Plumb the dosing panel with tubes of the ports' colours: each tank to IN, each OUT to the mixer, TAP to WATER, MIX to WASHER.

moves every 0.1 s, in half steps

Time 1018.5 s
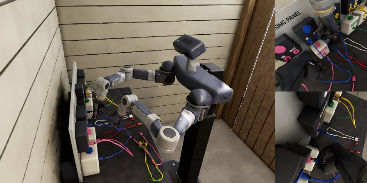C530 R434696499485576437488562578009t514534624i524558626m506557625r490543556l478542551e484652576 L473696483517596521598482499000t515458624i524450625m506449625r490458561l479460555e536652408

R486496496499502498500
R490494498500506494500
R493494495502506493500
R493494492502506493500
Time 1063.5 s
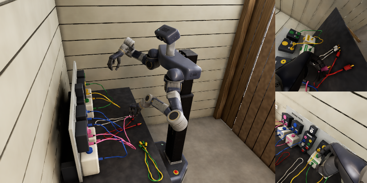C530 R457652597489596474413478455024t515527624i524566626m506566625r490540566l479539560e488648689 L496725544471595486562507422009t515465624i524440625m506442625r490458556l478458551e559667458

B507494500
hold
hold
hold
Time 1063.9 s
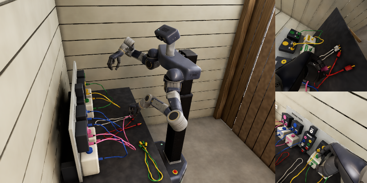C530 R458651596489596475413478455024t515527624i524566626m506566625r490540566l479539560e486648690 L496725543470594486562508422009t515465624i524440625m506442625r490458556l478458551e557667459

hold
hold
hold
hold
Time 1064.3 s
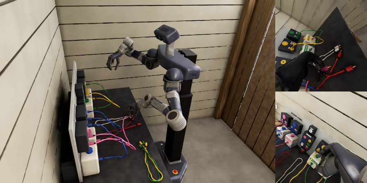C530 R457652597489596474413478455024t515527624i524566626m506566625r490540566l479539560e486648690 L495725544471594486562508422009t515465624i524440625m506442625r490458556l478458551e557667459

hold
hold
hold
L492488499
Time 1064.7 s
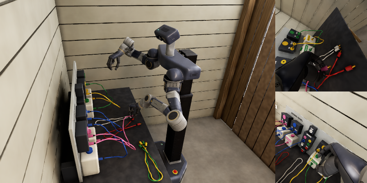C530 R457652597489596475413478455024t515527624i524566626m506566625r490540566l479539560e486648690 L495725543471595486562508422009t515465624i524440625m506442625r490458556l478458551e557667459

L482472497500498500500
L468452493499492498500
L455438491499486496500
L451436495499478493500
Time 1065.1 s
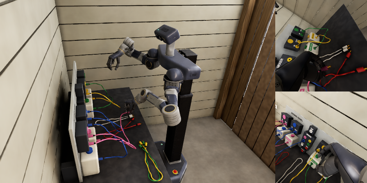C530 R457652597489596475413478455024t515527624i524566626m506566625r490540566l479539560e486648690 L487714542474595483569506427009t515465624i524440625m506442625r490458556l478458551e549657459

Re500500500 L455442499498470491500e423454518
L460450500497466490500
L463456500499466490500
L466460500499466490500
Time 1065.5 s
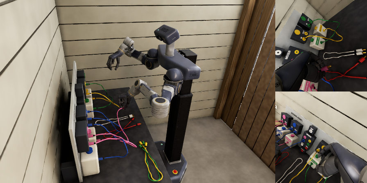C530 R457652597489596475413478455024t515527624i524566626m506566625r490540566l479539560e486648690 L479705541485596478583500444009t515465624i524440625m506442625r490458556l478458551e533649463

L467462502499464490500
L467464502502464490500
L467466502502466490500
L467468502502466490500e459470529
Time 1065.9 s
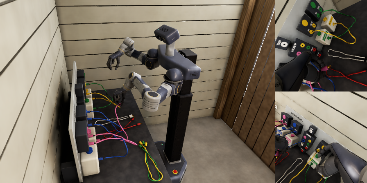C530 R457652597489596475413478455024t515527624i524566626m506566625r490540566l479539560e486648690 L471696542501597477595492471009t515465624i524440625m506442625r490458556l478458551e522643470

L467468502502466490500e462468533
L469468500503466492500
L470470499505466490500
L470472499505466490500
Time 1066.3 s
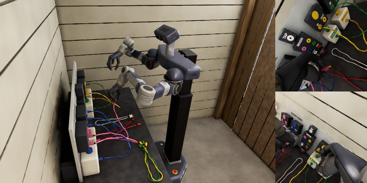C530 R457652597489596475413478455024t515527624i524566626m506566625r490540566l479539560e486648690 L464689542514597483599485497009t515465624i524440625m506442625r490458556l478458551e515638476

L470472499506466492500
L472474498506466492500
L472476498506466492500e480484525
L473478497508466493500
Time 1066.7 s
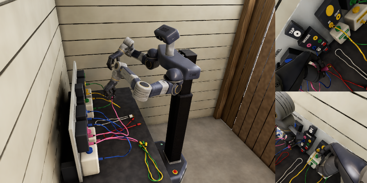C530 R457652597489596475413478455024t515527624i524566626m506566625r490540566l479539560e486648690 L458684542524597493595478522009t515465624i524440625m506442625r490458556l478458551e509635482

L476478497508466493500
L476478497509466495500
L475480495509466495500
L476482494509466495500
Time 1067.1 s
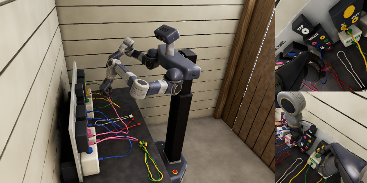C530 R457652597489596475413478455024t515527624i524566626m506566625r490540566l479539560e486648690 L452680542529596506585472544009t515465624i524440625m506442625r490458556l478458551e506634486

L479484494510466497500e489492518
L479484494510464497500
L481486493510464497500
L481488493510466499500
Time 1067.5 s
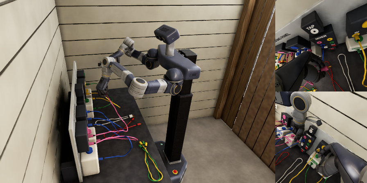C530 R457652597489596475413478455024t515527624i524566626m506566625r490540566l479539560e486648690 L447676541527594522570465563009t515465624i524440625m506442625r490458556l478458551e504633489

L482488492510466499500
L485488492511466498500
L487490490511466501500
L487492490511466501500e498502501
